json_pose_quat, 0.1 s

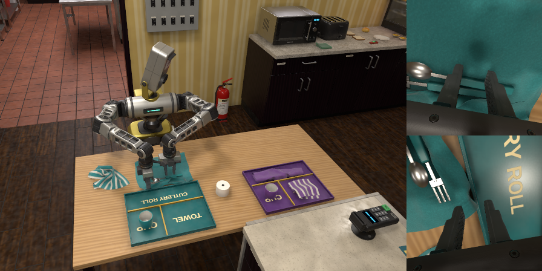R 557 -113 59, 0 0 -100, 100 0 0, 28. L 465 18 23, 0 0 -100, 0 100 0, 31. Base. Camera 1707 -229 1178, -77 26 -58, 29 95 4
{"right": {"position": [0.557, -0.113, 0.059], "rotation": [0.001, -0.707, -0.707, -0.001], "gripper": 0.028}, "left": {"position": [0.465, 0.018, 0.023], "rotation": [0.001, 0.001, 1.000, -0.001], "gripper": 0.031}, "base": [0.000, 0.000, 0.000]}

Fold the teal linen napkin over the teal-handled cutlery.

{"right": {"position": [0.557, -0.114, 0.055]}, "left": {"position": [0.469, 0.027, 0.035], "rotation": [-0.002, 0.001, 1.000, 0.002]}}
